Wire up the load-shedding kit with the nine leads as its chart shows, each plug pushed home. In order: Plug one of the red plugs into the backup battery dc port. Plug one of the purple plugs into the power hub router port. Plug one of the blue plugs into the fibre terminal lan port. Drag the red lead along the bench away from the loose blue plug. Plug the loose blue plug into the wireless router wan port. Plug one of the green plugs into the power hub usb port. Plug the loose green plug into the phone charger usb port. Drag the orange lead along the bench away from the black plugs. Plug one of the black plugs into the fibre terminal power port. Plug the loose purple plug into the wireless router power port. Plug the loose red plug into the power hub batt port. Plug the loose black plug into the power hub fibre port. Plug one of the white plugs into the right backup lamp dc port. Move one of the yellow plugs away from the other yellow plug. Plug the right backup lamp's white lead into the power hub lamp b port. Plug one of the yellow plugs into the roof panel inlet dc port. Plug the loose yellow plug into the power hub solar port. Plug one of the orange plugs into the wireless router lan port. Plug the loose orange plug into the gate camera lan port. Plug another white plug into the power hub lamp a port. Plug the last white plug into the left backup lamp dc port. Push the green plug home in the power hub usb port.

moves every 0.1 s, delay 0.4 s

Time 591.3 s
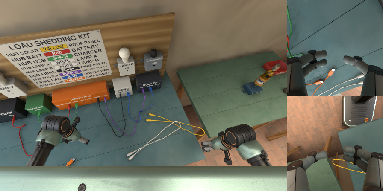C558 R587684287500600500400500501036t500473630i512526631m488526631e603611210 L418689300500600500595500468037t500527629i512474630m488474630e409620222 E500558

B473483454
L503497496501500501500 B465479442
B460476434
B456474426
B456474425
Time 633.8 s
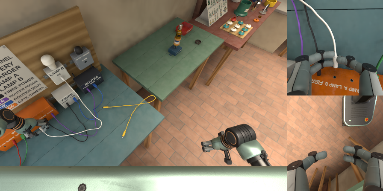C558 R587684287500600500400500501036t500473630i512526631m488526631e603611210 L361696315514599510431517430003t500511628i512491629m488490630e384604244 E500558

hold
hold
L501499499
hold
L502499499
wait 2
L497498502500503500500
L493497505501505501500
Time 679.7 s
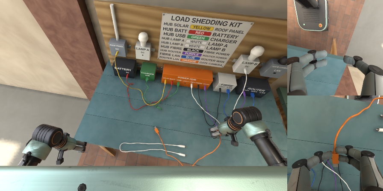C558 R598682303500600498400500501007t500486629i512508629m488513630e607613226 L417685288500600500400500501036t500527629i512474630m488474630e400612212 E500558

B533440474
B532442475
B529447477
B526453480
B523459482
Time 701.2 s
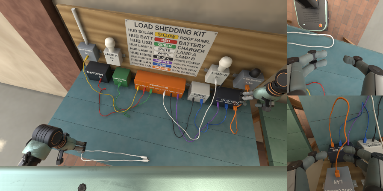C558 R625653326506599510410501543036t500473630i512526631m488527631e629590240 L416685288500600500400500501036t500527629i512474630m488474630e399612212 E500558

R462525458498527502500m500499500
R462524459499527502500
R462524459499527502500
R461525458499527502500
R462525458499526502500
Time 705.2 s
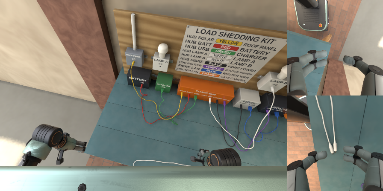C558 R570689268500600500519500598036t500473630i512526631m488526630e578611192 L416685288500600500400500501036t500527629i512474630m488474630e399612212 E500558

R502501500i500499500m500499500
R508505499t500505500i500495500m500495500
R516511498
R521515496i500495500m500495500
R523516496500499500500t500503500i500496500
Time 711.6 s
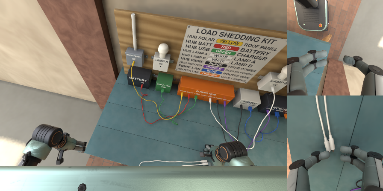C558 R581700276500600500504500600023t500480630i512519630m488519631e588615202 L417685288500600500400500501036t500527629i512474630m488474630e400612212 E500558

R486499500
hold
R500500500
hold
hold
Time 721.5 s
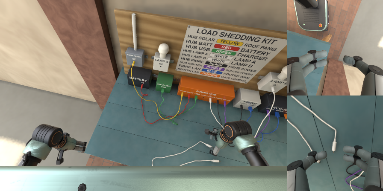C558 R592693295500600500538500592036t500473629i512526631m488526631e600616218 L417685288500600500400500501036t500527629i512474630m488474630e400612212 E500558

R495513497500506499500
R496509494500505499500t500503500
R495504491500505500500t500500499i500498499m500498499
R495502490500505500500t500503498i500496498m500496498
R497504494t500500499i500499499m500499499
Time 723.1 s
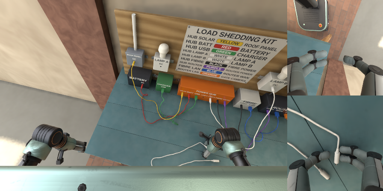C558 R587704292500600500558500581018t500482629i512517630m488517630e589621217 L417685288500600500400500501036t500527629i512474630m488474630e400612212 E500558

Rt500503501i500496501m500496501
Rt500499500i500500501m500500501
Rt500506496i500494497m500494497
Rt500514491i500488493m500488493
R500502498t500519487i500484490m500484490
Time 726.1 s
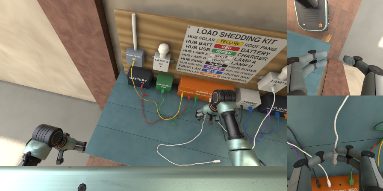C558 R587687327500600497404501527003t500489628i512509630m488510630e584625249 L417685288500600500400500501036t500527629i512474630m488474630e400612212 E500558

B501500500
B509497500
B521494500
R501500502500499500500 B528491499
B525492499
hold
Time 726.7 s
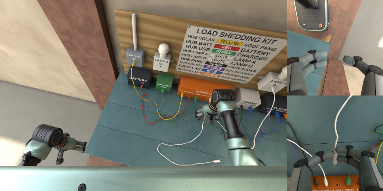C558 R587687328501600498403501526003t500489628i512509630m488510630e584625251 L417685289500600500400500501036t500527629i512474630m488474630e400612213 E500558

hold
hold
hold
hold
hold
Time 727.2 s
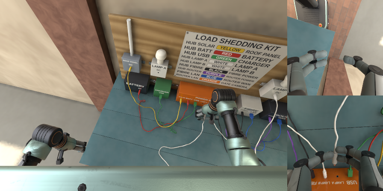C559 R586688325500600497403501525003t500489628i512509630m488510630e582625245 L416685286500600499400500500036t500527629i512474630m488474630e398611207 E500558

hold
R501501502
hold
hold
hold
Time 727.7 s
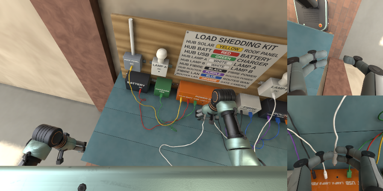C558 R587688327501600498403501525003t500489628i512509630m488510630e584625249 L417685288500600500400500501036t500527629i512474630m488474630e400612211 E500558

L500499500
hold
hold
hold
R500499499
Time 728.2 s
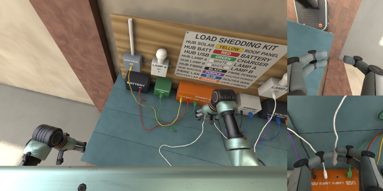C558 R587687328501600498403501525003t500489628i512509630m488510630e584625250 L417685288500600500400500501036t500527629i512474630m488474630e400612212 E500558

R500499500
R502504508
R505509518
R507513526
R507514528
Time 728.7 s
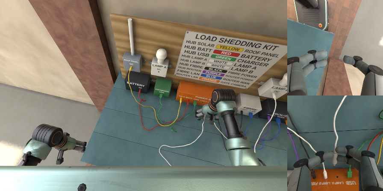C558 R587688328501600498403501525003t500489628i512509630m488510630e584625250 L417685288500600500400500501036t500527629i512474630m488474630e400612212 E500558

R506512525
R505509519
R503505511
R501501503501500500500
hold
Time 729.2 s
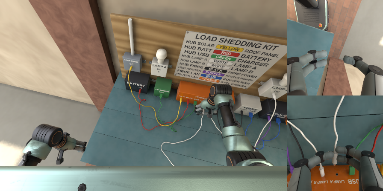C558 R590694340500600497403501525003t500489628i512509630m488510630e581623263 L417685288500600500400500501036t500527629i512474630m488474630e400612211 E500558

hold
hold
hold
R501498503499497501500
R502497507499494501500
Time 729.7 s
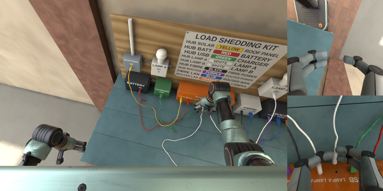C558 R590696343500600498403501525003t500489628i512509630m488510630e581622267 L417685288500600500400500501036t500527629i512474630m488474630e400612212 E500558

R502497509499494500500
R502499508499496500500
R501499506
R501499505500499500500
R501501503
R501501503
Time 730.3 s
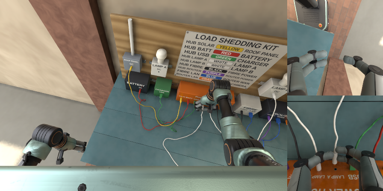C558 R591695346500600496402501519003t500489628i512509630m488510630e580620272 L417685288500600500400500501036t500527629i512474630m488474630e400612212 E500558

R501501503
R501499505
R501499507
R502498511
R504498514
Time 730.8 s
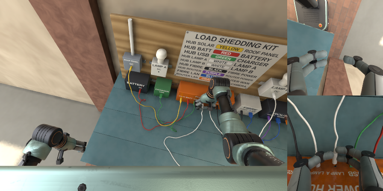C558 R592695349500600496401500517003t500489628i512509630m488509630e580618275 L417685288500600500400500501036t500527629i512474630m488474630e400612212 E500558

R504498516
R504498515
Rt500519487i500485491m500483490 L501500502
R503498511
hold
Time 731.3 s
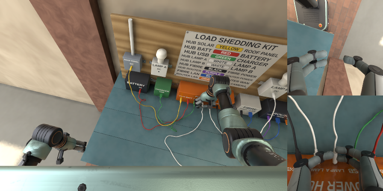C558 R593695352499600495401500517003t500489628i512508629m488510630e580616281 L417685289500600500400500501036t500527629i512474630m488474630e400612213 E500558

hold
R502499505
R500499498
R500500496
hold
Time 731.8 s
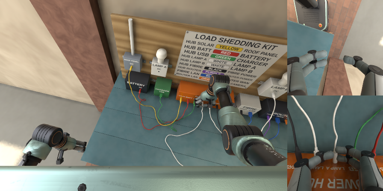C558 R593695353499600495401500517003t500489629i512508630m488510631e580616281 L417685289500600500400500501036t500527629i512474630m488474630e400612213 E500558

hold
R500499497
hold
R500500497
hold
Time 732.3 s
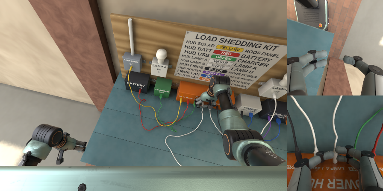C558 R592695351499600496401500517003t500489629i512508630m488510631e580617276 L417685288500600500400500501036t500527629i512474630m488474630e400612211 E500558

hold
R500500498t500518487i500486491m500483489
Rt500507494i500496496m500494494
Rt500492499i500511500m500509499
R500498496t500484502i500518501m500515500
R498489492t500483503i500518502m500517501
R497482485501500500500t500485503i500510501m500514501
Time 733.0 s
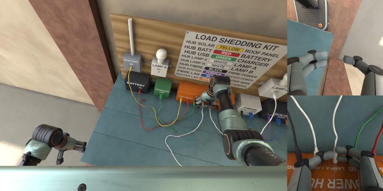C558 R592695351499600496401500517003t500489629i512508630m488510631e580617277 L417685288500600500400500501036t500527629i512474630m488474630e400611211 E500558

R494480471502500500500t500494501m500505500
R490484456502501500500t500500499
R490485447502503500500t500503498m500498500
R492483445502506500500
R495481443501511500500
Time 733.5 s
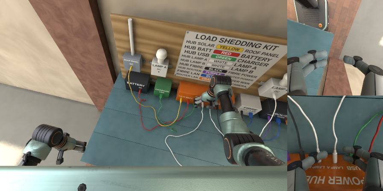C558 R591690346500600497401500517039t500470631i512526631m488527631e582621267 L417685288500600500400500501036t500527629i512474630m488474630e400612211 E500558

R497481442500515501500
R501483440500519501500
R503486440499522501500
R507491439499527500500
R509496440500530500500
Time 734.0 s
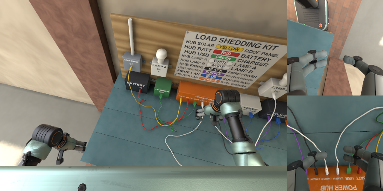C558 R587681320500600501404500529036t500473629i512526631m488526631e591624237 L417685288500600500400500501036t500527629i512474630m488474630e400612212 E500558

R511500441500531501500
R512505443500533501500
R514517454499534501500
R516527466499533501500
R515527480500526500500
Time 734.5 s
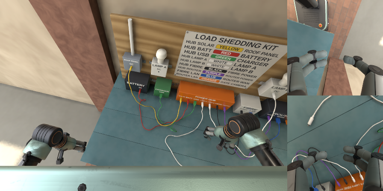C558 R590677288501600501427500568036t500473629i512526631m488526631e616601212 L417685288500600500400500501036t500527629i512474630m488474630e400612212 E500558

R511523490500517500500
R506513497500508500500
R502504499
hold
R500499500500500500500
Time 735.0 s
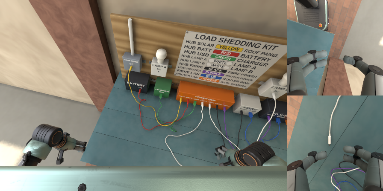C558 R597687270500600500472500596036t500473629i512526631m488526631e621590205 L417685288500600500400500501036t500527629i512474630m488474630e400612212 E500558

hold
hold
hold
hold
hold
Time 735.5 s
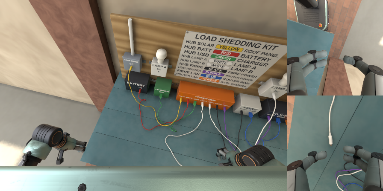C558 R598689269500600500476500597036t500473629i512526631m488526631e620590205 L417685288500600500400500501036t500527629i512474630m488474630e400612212 E500558

hold
hold
B498503500
B491509500
R499499500 B484515501
B484515501
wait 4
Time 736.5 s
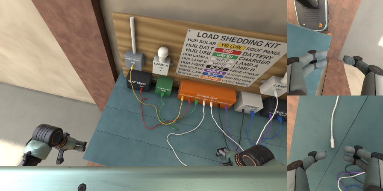C558 R598689269500600500476500597036t500473629i512526631m488526631e620590204 L416685288500600500400500501036t500527629i512474630m488474630e399612211 E500558

hold
hold
hold
hold
hold
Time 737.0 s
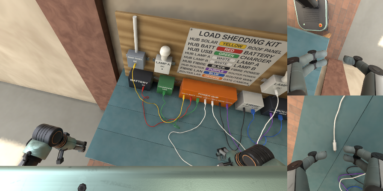C558 R597690269499600500476500597036t500473629i512526631m488526631e619590203 L416684288500600500400500501036t500527629i512474630m488474630e398612211 E500558

hold
R501510501t500501500i500498500m500498500
R500519499t500504500i500495500m500495500
R499522498i500495500m500495500
R499522498t500504500i500495500m500495500
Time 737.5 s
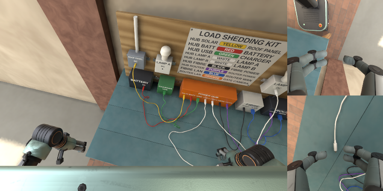C558 R598689269500600500476500597036t500473629i512526631m488526631e621590205 L417685288500600500400500501036t500527629i512474630m488474630e400612212 E500558

R499521499t500503500
R499518500
R500514500t500499499i500498499m500498499
R500511500t500504498i500494498m500495498
R500506500t500501500i500498500m500498500
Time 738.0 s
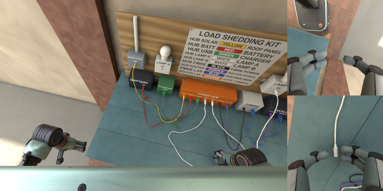C558 R598700269500600500476500597025t500477629i512520631m488520631e609601202 L417685288500600500400500501036t500527629i512474630m488474630e400612212 E500558

Rt500505499i500497499m500497499
Rt500506498i500496499m500496499
Rt500504499i500498500m500498500
Rt500503500i500496500m500496500
Rt500508497i500492498m500492498
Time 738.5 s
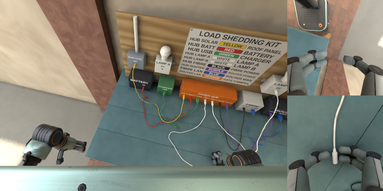C558 R598705269500600500476500597019t500480628i512516629m488516629e606605202 L417685288500600500400500501036t500527629i512474630m488474630e400612212 E500558

Rt500515492i500487494m500486494
Rt500514492i500488494m500487494
R500499498t500514492i500488494m500487494
R500492499t500514492i500488495
R500484500t500515491i500487494m500486493
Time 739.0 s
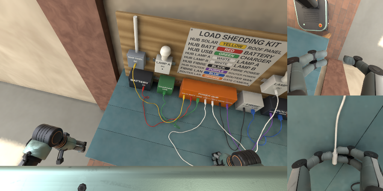C558 R598705269500600500476499597005t500488626i512510627m488510627e605605202 L417685288500600500400500501036t500527629i512474630m488474630e400612212 E500558

R497478504501499500500t500516490i500486493m500485492
R492476509501497500500
R484475518503494500500
R476476526505491500500t500517489i500485492m500484492
R471478532507488501500
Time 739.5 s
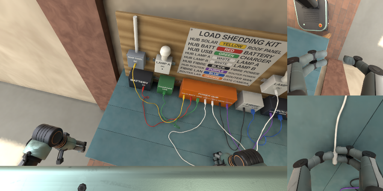C558 R597699270500600501476499597003t500489627i512509629m488510629e609601202 L417685288500600500400500501036t500527629i512474630m488474630e400612212 E500558

R468480535508487503500
R466483538509486504500t500518488i500485491m500483490
R465485540510486505500
R464485541510486505500
R465485541509485506500
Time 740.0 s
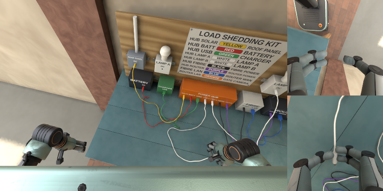C558 R585688284497599510460490591003t500489628i512508630m488510630e604607204 L417685288500600500400500501036t500527629i512474630m488474630e400612212 E500558

R464486541509485507500
R465486541509485507500
R466486540508486507500
R465485540508486508500
R465486540507485508500
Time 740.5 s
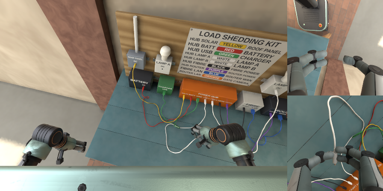C558 R566680306483596524440470574003t500489628i512508630m488510630e586621213 L417685288500600500400500501036t500527629i512474630m488474630e400612212 E500558

R466486541507485509500
R466485540507486509500
R466485540506486509500
R465485540505485509500
R466486541505485510500
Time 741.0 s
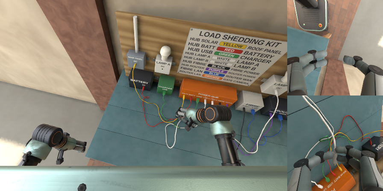C558 R548673327463588530428453551003t500489628i512508630m488510630e572628231 L417685288500600500400500501036t500527629i512474630m488474630e400612212 E500558

R468486541504486510500
R471485541503487508500
R478484542501490504500
R487484541499493500500
R496484539497496495500
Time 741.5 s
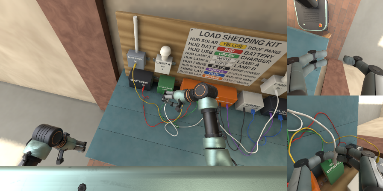C558 R529666349441577524427437526003t500489628i512508630m488510630e563628256 L417685288500600500400500501036t500527629i512474630m488474630e400612212 E500558

R504485536496498492500
R507487531496500492500
R506490524497500493500
R504493513498500495500
hold
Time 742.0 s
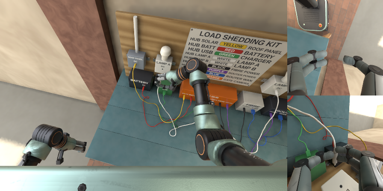C558 R523658370441579514423439519003t500489628i512508630m488510630e559617282 L417685288500600500400500501036t500527629i512474630m488474630e400612211 E500558

hold
hold
hold
hold
hold
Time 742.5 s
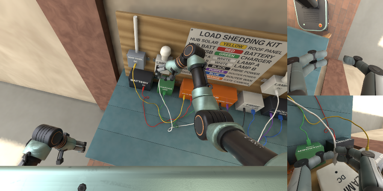C558 R525655377446584512419445521003t500489628i512508630m488510630e558610290 L417685288500600500400500501036t500527629i512474630m488474630e400611211 E500558

hold
R501499498
hold
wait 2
R503498503501498500500
R505497507502496499500
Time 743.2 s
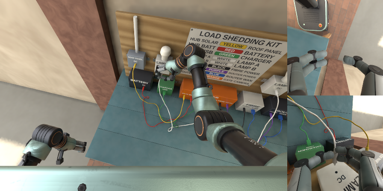C558 R525656377446584512419445521003t500489628i512508630m488510630e558611290 L417685288500600500400500501036t500527629i512474630m488474630e400611211 E500558

R505496509502496499500
R504497508
R502498505500499500500
R501499503
R500499503
R501500502
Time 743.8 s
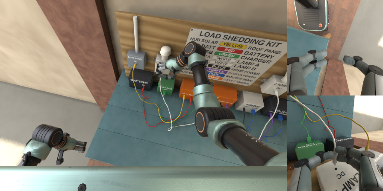C558 R526655380447584511418445516003t500489628i512508630m488510630e559607294 L417685288500600500400500501036t500527629i512474630m488474630e400611211 E500558

R501500502
R502499503
R503498507
R504497509
R505497512
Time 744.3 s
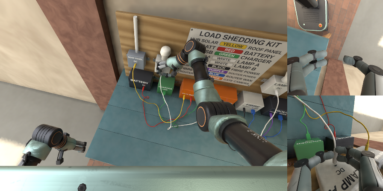C558 R527655382447584511418445516003t500489628i512508630m488510630e559605296 L417685288500600500400500501036t500527629i512474630m488474630e400611211 E500558

R506497514
R506497513
hold
R505497509
hold
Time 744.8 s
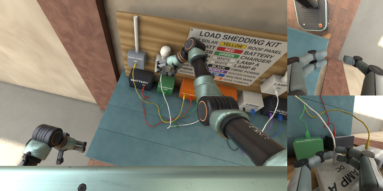C558 R527655386446584510418445516003t500489629i512508630m488510630e560600302 L417685289500600500400500501036t500527629i512474630m488474630e400612213 E500558

hold
R503498502
R501499496
R501499496
R501499496
hold
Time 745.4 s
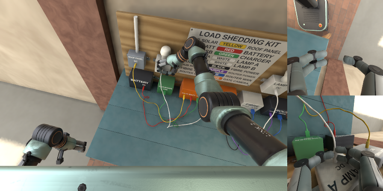C558 R528655387446584510418445516003t500489629i512508630m488510630e560601302 L417685289500600500400500501036t500527629i512474630m488474630e400612213 E500558

hold
hold
hold
R501499498t500516488i500487492m500485491
Rt500505495i500499497m500497496
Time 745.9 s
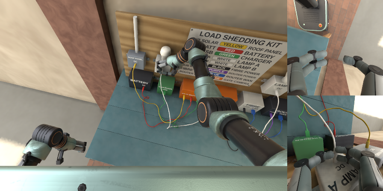C558 R527655384447584511418446516003t500489629i512508630m488510631e559603298 L417685288500600500400500501036t500527629i512474630m488474630e400611211 E500558

R501499497t500490500i500513500m500511499
R502498496501500500500t500484502i500515501m500515500
R506491492505500498500t500482503i500517501m500516500
R513484488507500494500t500491502i500510501m500509501
R525484479505501485500i500504500m500503500
R534487472501502477500t500501499
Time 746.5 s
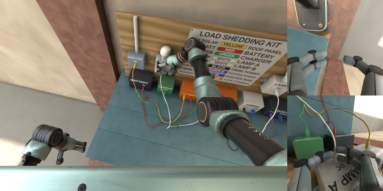C558 R527655384447584511418446516013t500484628i512514629m488515629e560603298 L417685288500600500400500501036t500527629i512474630m488474630e400611211 E500558

R537495465498502476500
R536502460497501479500
R533511454497499485500
R529517450497498492500
R528521446496497496500
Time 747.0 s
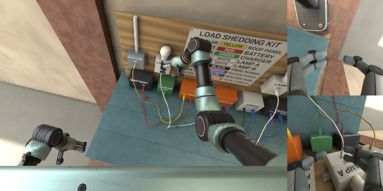C558 R539649375468593517407466514037t500472630i512526630m488526630e558614286 L417685288500600500400500501036t500527629i512474630m488474630e400611211 E500558

R527520446496497497500
R526520446497497497500
R525519448497497497500
R526520447497497497500
R526519448497497497500
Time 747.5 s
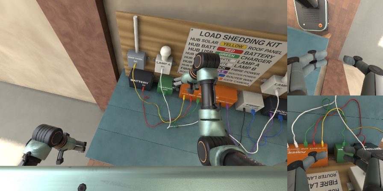C558 R555657350486598512402485513036t500473630i512526630m488526630e564625265 L417685288500600500400500501036t500527629i512474630m488474630e400612211 E500558

R526519448497497497500
R526519447497497496500
R525520448497497496500
R525521448497497497500
R524523450497497497500
